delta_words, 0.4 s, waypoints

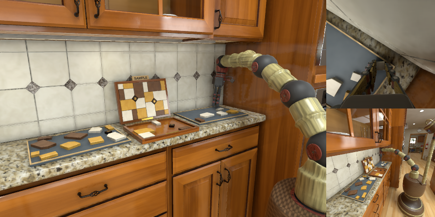R 357 310 1432, -10 99 5, 42 0 91, 26. Base. Camera 351, 0 23 97, 100 2 0

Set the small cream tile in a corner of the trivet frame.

R left 15 up 21 near 26 cw 2 close 5 B500500500
